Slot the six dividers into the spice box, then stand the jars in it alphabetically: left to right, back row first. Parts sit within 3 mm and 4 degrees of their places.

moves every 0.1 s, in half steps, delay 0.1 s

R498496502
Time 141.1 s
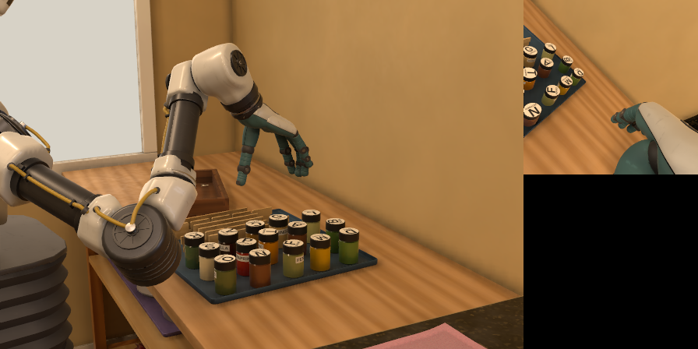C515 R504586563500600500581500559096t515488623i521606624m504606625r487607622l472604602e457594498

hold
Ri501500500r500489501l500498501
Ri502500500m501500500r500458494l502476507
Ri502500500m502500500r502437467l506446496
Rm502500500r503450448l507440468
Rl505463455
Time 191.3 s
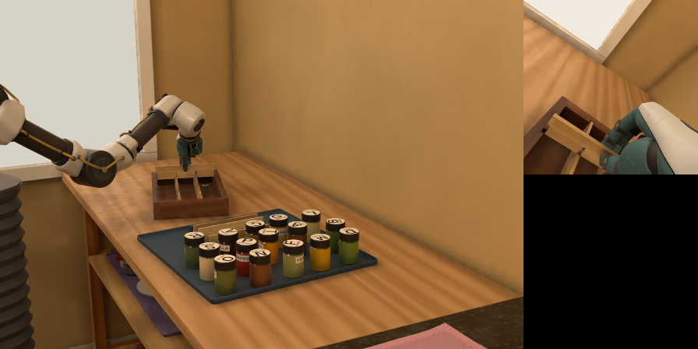C515 R442641783498598519486481597001t515540624i521556626m504557626r490540566l479539560e391619701

R498514496
R498510496
R498506500
R497500506
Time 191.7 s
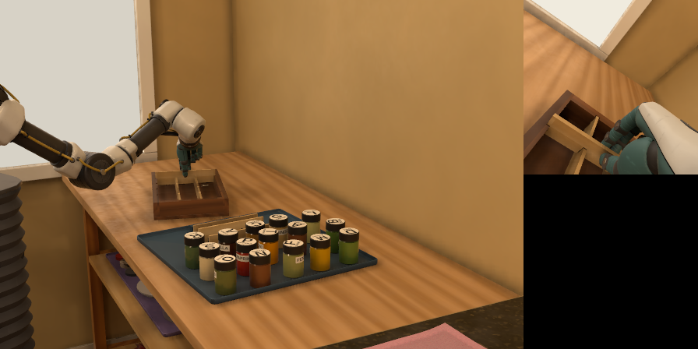C515 R442644782498598519486481597001t515540624i521556626m504557626r490540566l479539560e391620700

R496498504
hold
R498498498t499499500i499499499m500496498
Rt499498501i499500499m500494497
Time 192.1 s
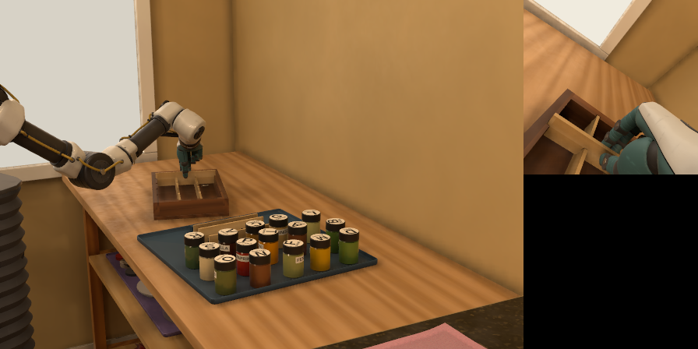C515 R442644783498598519486481597001t515540624i521556626m504557626r490540566l479539560e391619700

Rt499498501m501493496
Rt499501500i500499499m501493496
Rt500505499
Rt501509497m500496499
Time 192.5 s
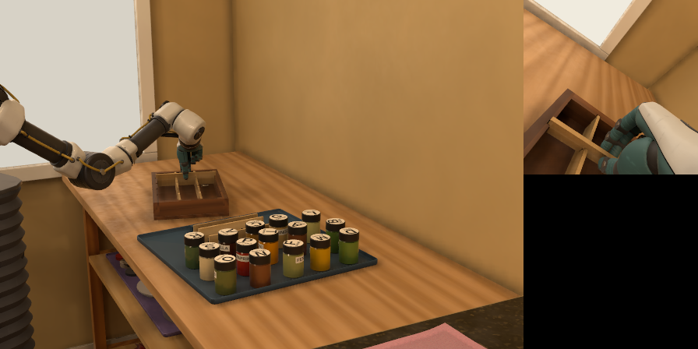C515 R442645783498598519486481597003t514536625i521555625m505553624r490540566l479539560e391619700

R496498500
R496502502
R496508502t500504499i501499501m499502501
R496510502t501506499i501496500
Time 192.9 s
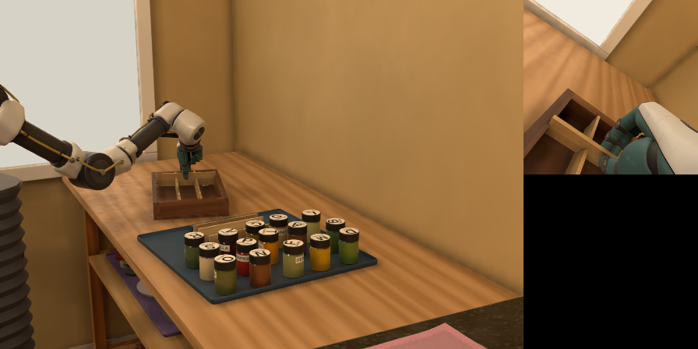C515 R442646783498598519486481597002t514537625i521555625m504554625r490540566l479539560e390620700

R496510500t501507498i500494499m499502500
R496508500t501509497i500495499
Rt502511497i499496499m501499500
Rt502512496i498497498
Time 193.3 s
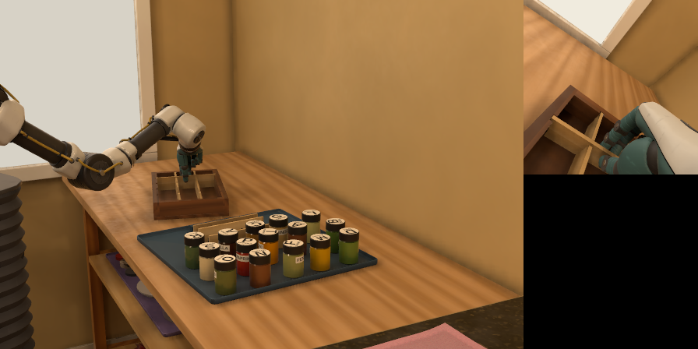C515 R442648783498598519486481597002t514538625i522554626m503556626r490540566l479539560e390620700

hold
hold
Rt500501500i501500500
Rt500499501m499500500
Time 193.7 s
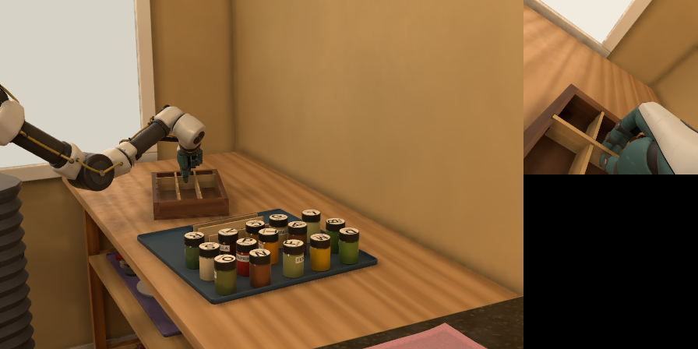C515 R442648783498598519486481597002t514538625i521555626m504556626r490540566l479539560e390620700

Rt500497500i500501500m500502500
R496492500t500497499i499504500m499505500
R498470498t501496499i500506500m500505500
R499446492500498500500i502505500m501503499
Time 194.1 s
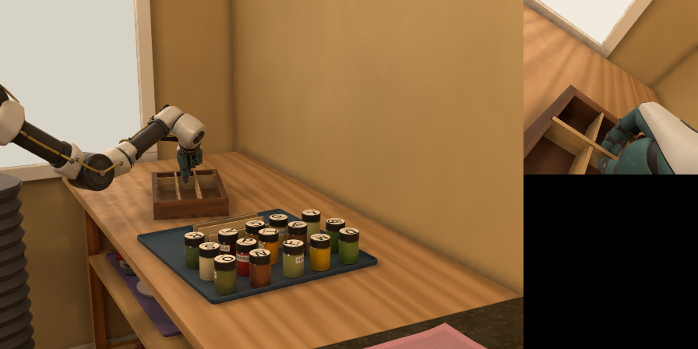C515 R442646783498598519486481597010t514534624i520559625m503560626r490540566l479539560e390620700

R509430471498494500500i503502500m502501499
R519432446496492500500
R530444417494490499500t500501500m501500500
R536462396494488499500m501500500
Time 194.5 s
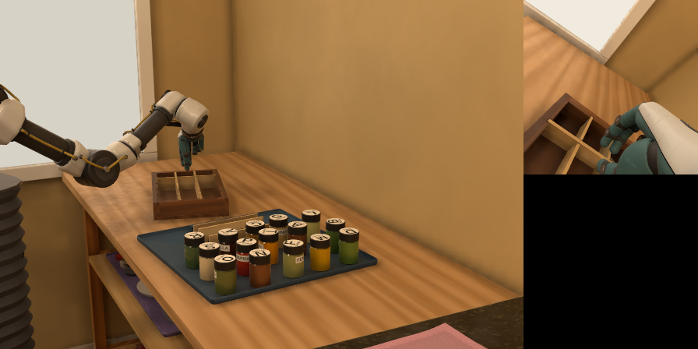C515 R446634773497599517481483597013t515532624i523561625m505561625r490540566l479539560e396617695

R541478384492486499500
R543488379492486499500
R541494382494488499500
R541496380494488499500
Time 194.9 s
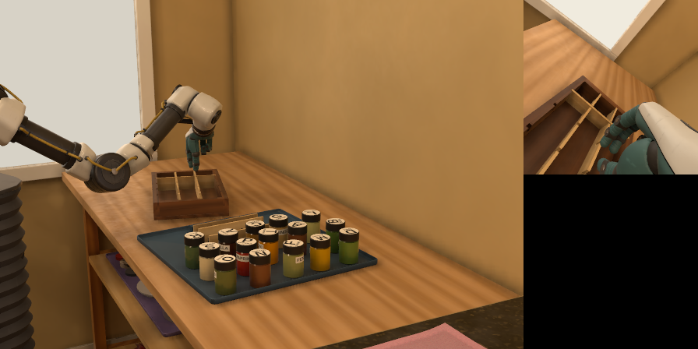C515 R455631750497599512472488595012t515533624i523561625m506561625r490540566l479539560e406616678

R543496379494486499500
R543494379494486499500
R543496379492488499500
R541496382492488499500
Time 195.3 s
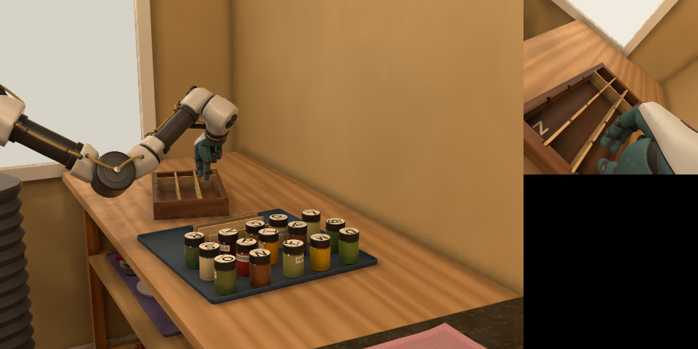C515 R464631725498600507464492593012t515533624i523561625m506561625r490540566l479539560e413611660

R541496380494488499500
R541496380494488497500
R541496382494488497500
R538498390494488497500
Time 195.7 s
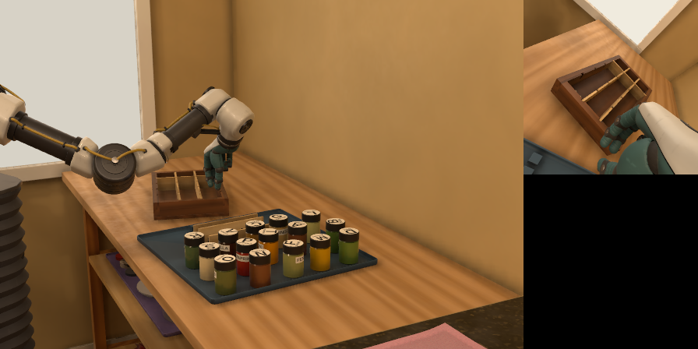C515 R473631701499600503456497590012t515533624i523561625m506561625r490540566l479539560e417603647

R528504413494490499500
R518510440496492498500
R507508469
hold
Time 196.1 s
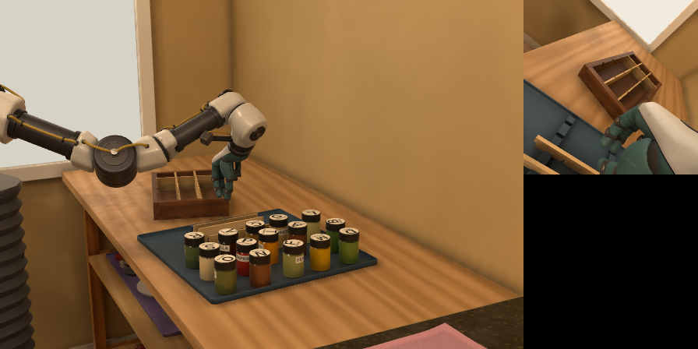C515 R478633687500600501451499587012t515533624i523561625m506561625r490540566l479539560e418599645

hold
hold
hold
R496524500
R496554498
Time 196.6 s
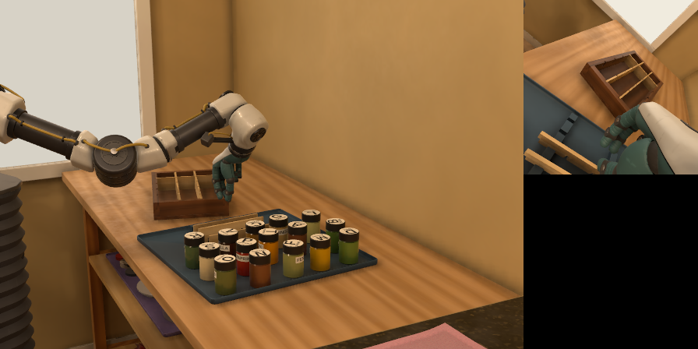C515 R478637687500600500451500587012t515533624i523561625m506561625r490540566l479539560e418600645

R496568498
R496560498
R496544500
R494530501
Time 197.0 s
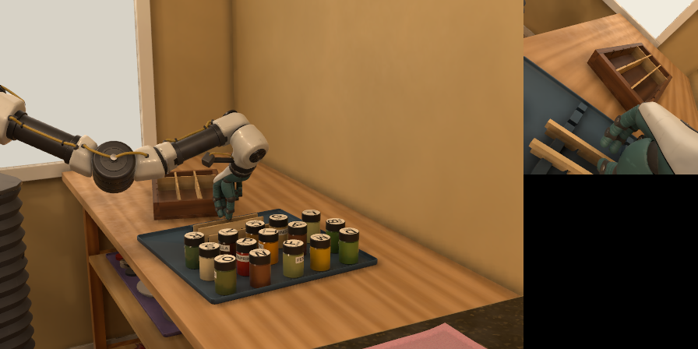C515 R478648687500600500451500587012t515533624i523561625m506561625r490540566l479539560e417604646

R494514499
hold
hold
hold
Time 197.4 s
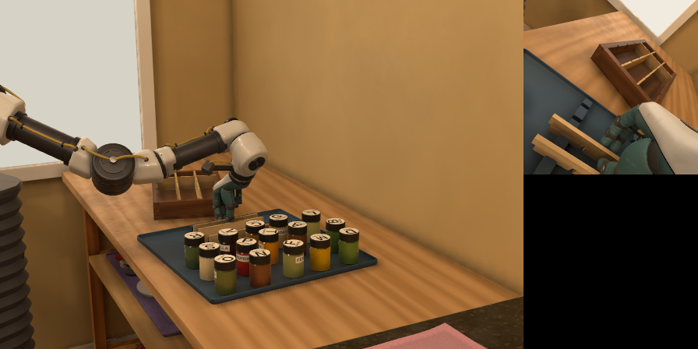C515 R478650687500600500451500587012t515533624i523561625m506561625r490540566l479539560e416605646

hold
hold
Rt501506500i498494500m498494500
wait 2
Rt500502500
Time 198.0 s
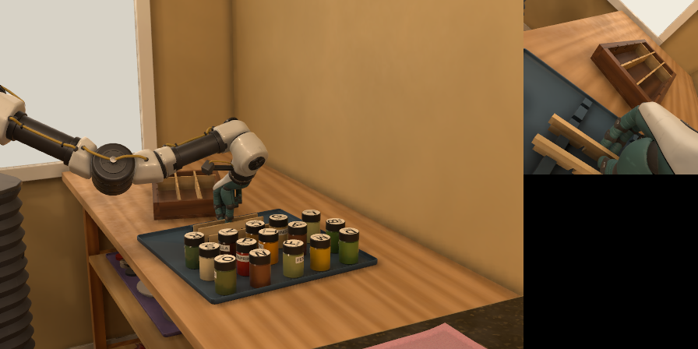C515 R478650687500600500451500587003t515538625i522556626m504556625r490540566l479539560e416605646

Rt500503499i499497499m499497499
Rt500505499i499496499m499496499
Rt500506499i499495499m500495499
Rt500507498i499495498m501495499
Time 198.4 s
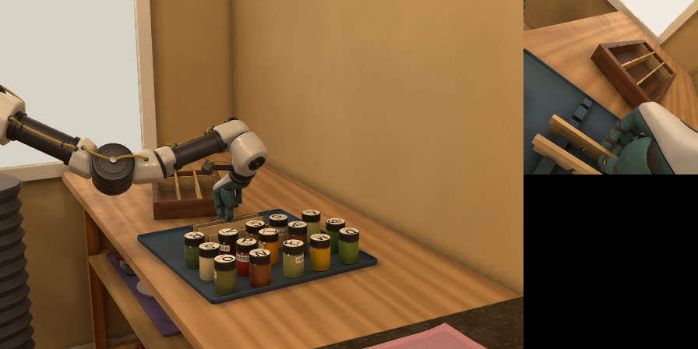C515 R478650687500600500451500587002t515538625i521555626m503555626r490540566l479539560e416605646

Rt500509497i500495498
Rt500510496m501496497
hold
hold
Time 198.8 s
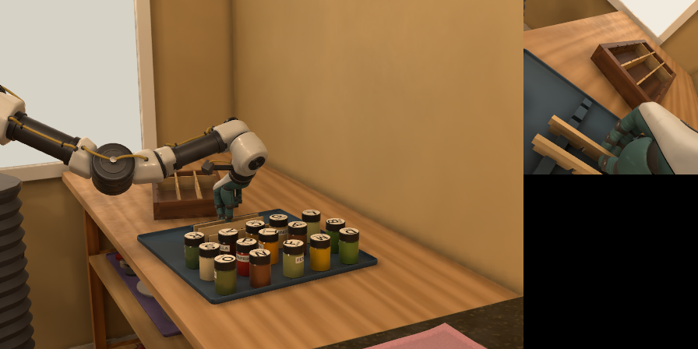C515 R478650687500600500451500587001t515538625i521554625m504554625r490540566l479539560e416605646

hold
R496484500
R496470500
R496446502
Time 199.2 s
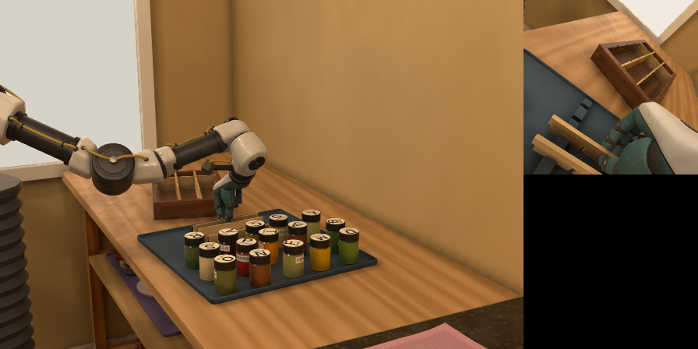C515 R478649687500600500451500587001t515538624i521554625m504554625r490540566l479539560e416604646

R491432509500504500500
R481424534502508500500
R470428561502510502500
R458440590502512502500
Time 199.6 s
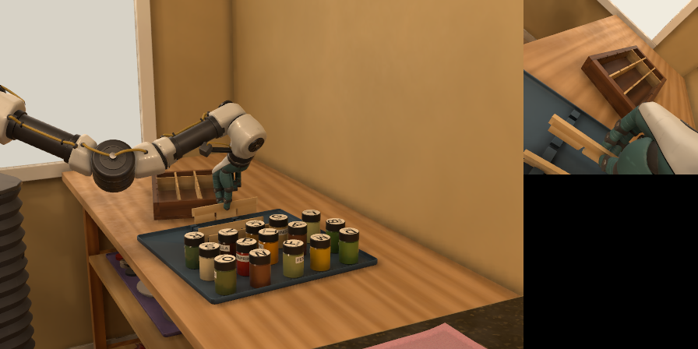C515 R476636691500600501454499589001t515538624i521554625m504554625r490540566l479539560e417602644

R454456607504512502500
R451474613504512502500
R449482615504514502500
R451490615504514502500
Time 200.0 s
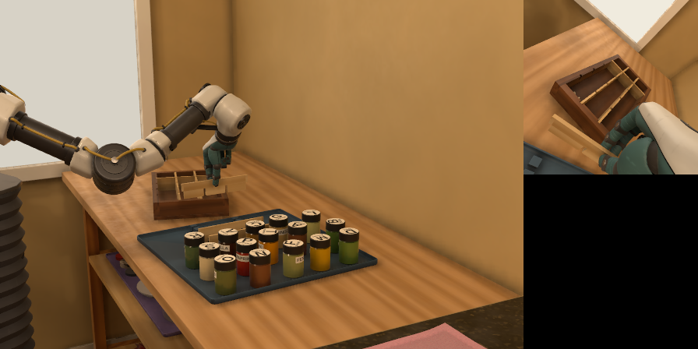C515 R466628716499600503463497593001t515538624i521554625m504554625r490540566l479539560e415608654

R449492617504514502500
R449496615504512502500
R449496615504512500500
R451498615504512500500
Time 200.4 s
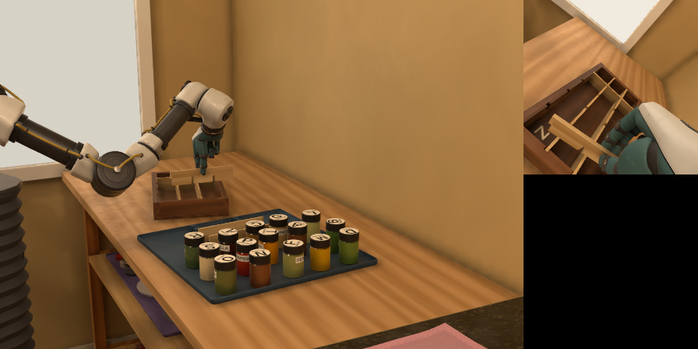C515 R457628737498600505471494595001t515538624i521554625m504554625r490540566l479539560e409615672

R451498617504514500500
R453502613504514500500
R454510603504512500500
R465524574504510500500
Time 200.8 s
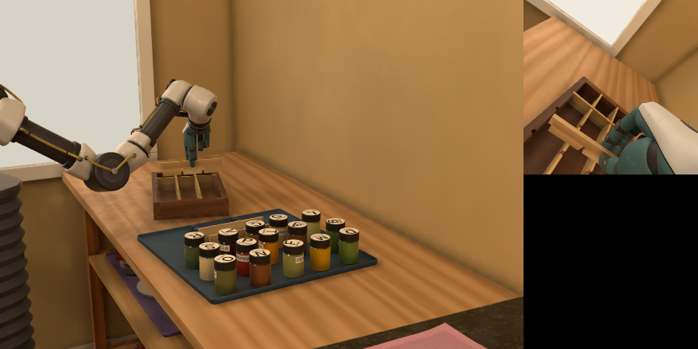C515 R448629760498600508480492598001t515538624i521554625m504554625r490540566l479539560e400617691

R478532544
R490522517
R495506507
R498498498500502498500
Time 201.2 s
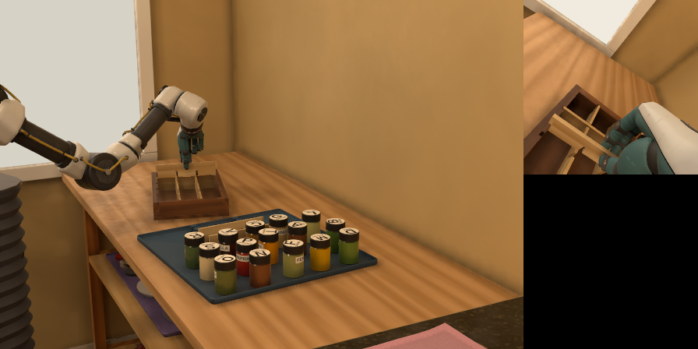C515 R445634769498600509483491598001t515538624i521554625m504554625r490540566l479539560e396619695

hold
hold
hold
R498506502492498503500
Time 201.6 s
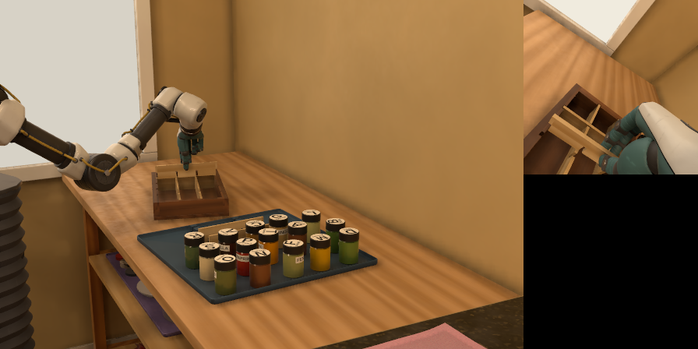C515 R445634768499600509484491598001t515538624i521554625m504554625r490540566l479539560e395619695

R498514502486496503500
R496512504488496501500
hold
hold
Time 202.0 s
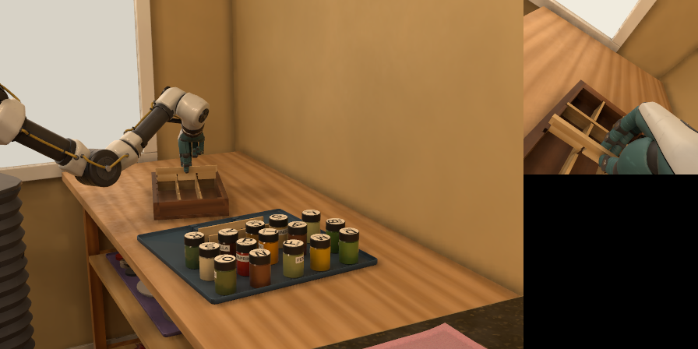C515 R445637769497600502482497598001t515538624i521554625m504554625r490540566l479539560e395617698

hold
hold
R498500498500502500500
R498504496498502500500
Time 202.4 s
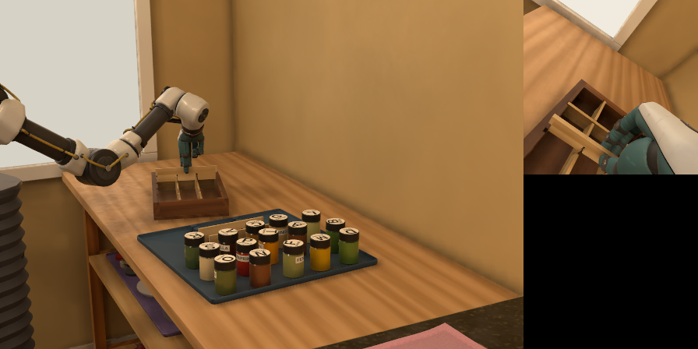C515 R445637769498600502482497598001t515538624i521554625m504554625r490540566l479539560e395617698

R498512496
R498516498
R498520500
R498520500
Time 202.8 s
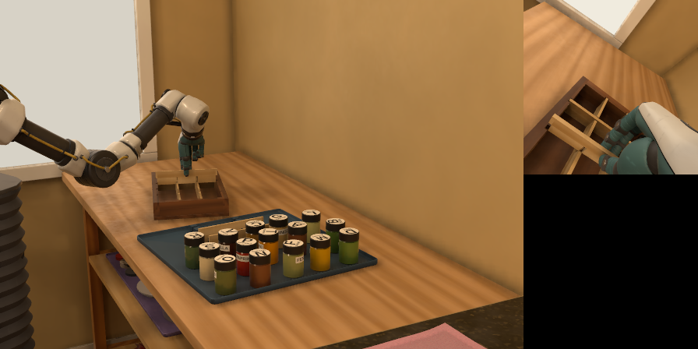C515 R445640768497600501483498598001t515538624i521554625m504554625r490540566l479539560e394618697

R498516496
R498510496
R498504500
R496502504
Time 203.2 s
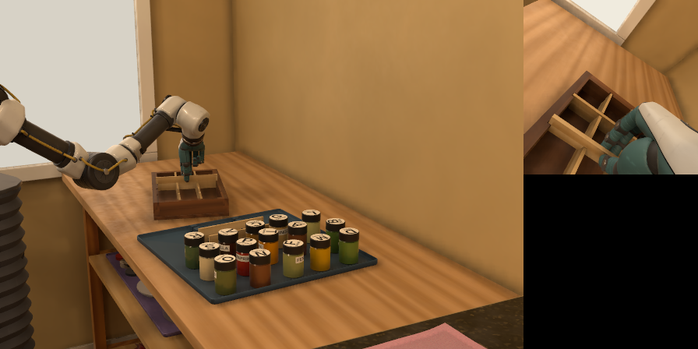C515 R445644768497600501483498598001t515539624i521554625m504554625r490540566l479539560e394619697

hold
R498498500
hold
hold
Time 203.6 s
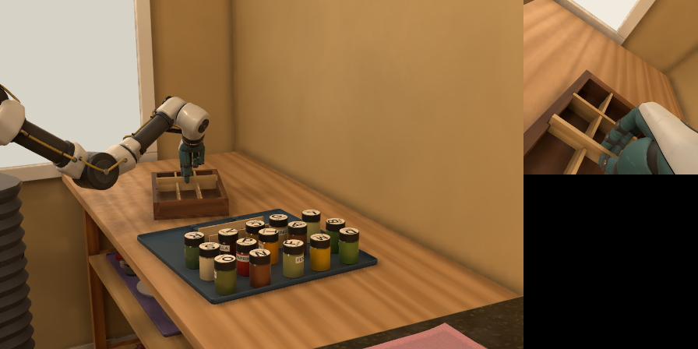C515 R445645768497600501483498598001t515539624i521554625m504554625r490540566l479539560e394619697

hold
R496498498
R496502496
R496508498
R498510500
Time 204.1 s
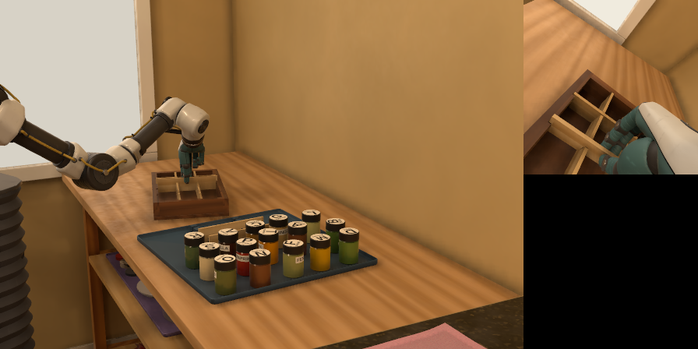C515 R445645768497600501483498598001t515539624i521554625m504554625r490540566l479539560e393620697

R498512500
R498510500
hold
hold
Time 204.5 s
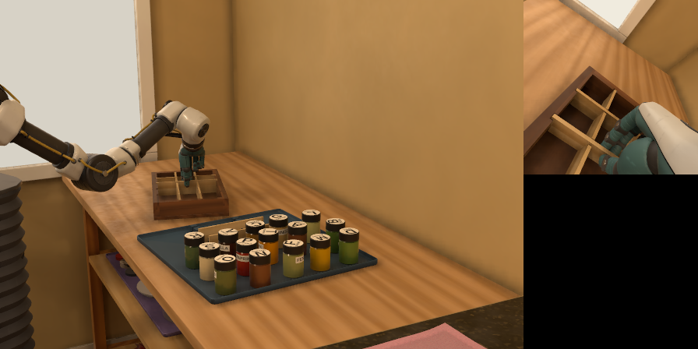C515 R445648768497600501483498598001t515539624i521554625m504554625r490540566l479539560e393620696

hold
Rt499501500i500499500m500500501
Rt501500500i500499500m500499500
Rt500498500i500502500m500502500
R498492498t500496499i499504499m500504499
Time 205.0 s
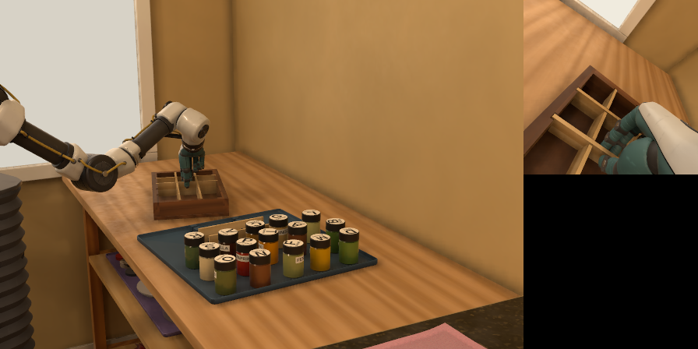C515 R445648768497600501483498598003t515537625i521555626m504555626r490540566l479539560e393620697

R498470496500498500500i499504500
R501442492i500504500m500503500
R511428469502494498500t500499500i502502500m501502500
R522428440502492500500t500499501i503501500
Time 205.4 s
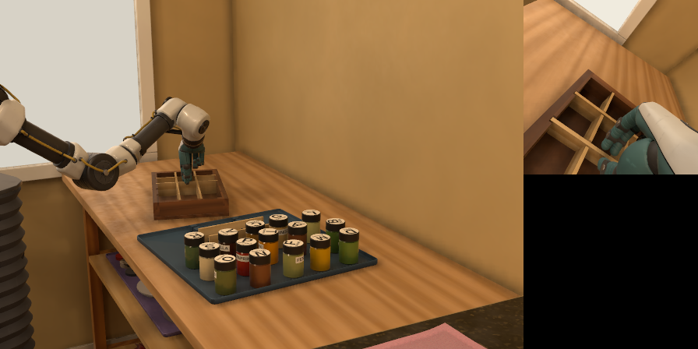C515 R445641767497600501482498598010t515534624i520559625m504559625r490540566l479539560e396618696

R535446408502488500500m501501500
R544462389502488500500m501501500
R549480379502488500500
R550488375502486500500
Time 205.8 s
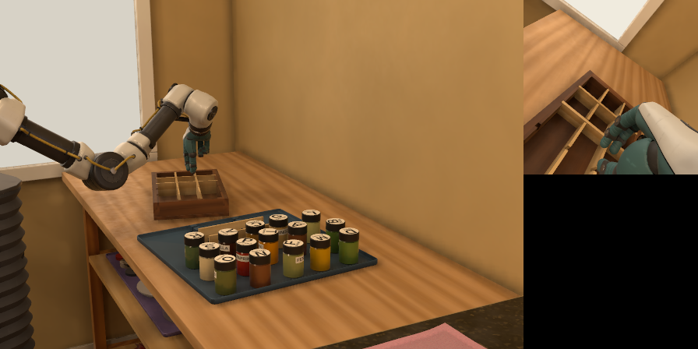C515 R453632749498600503474497596012t515533625i523560625m506560625r490540566l479539560e406616679

R549492377502486502500
R549496377502488502500
R549496377502488500500
R549496377502488500500
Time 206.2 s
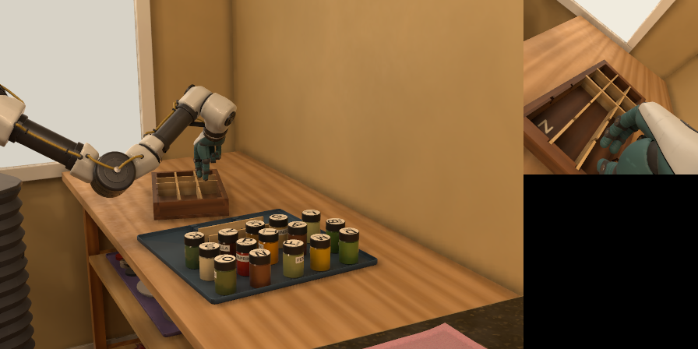C515 R464631723497600504465495594012t515533625i523560625m506561625r490540566l479539560e414610657

R549496377502486500500
R548496375500486500500
R549496377500488500500
R545498385502488500500
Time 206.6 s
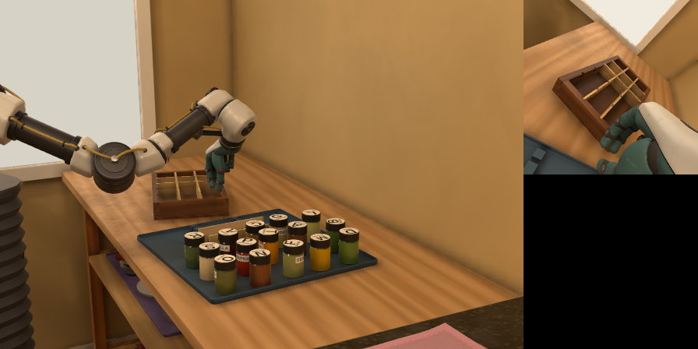C515 R474631698497600505457494590012t515533625i523560625m506561625r490540566l479539560e418601646

R535504406502490500500
R522510436500492500500
R509508467
hold
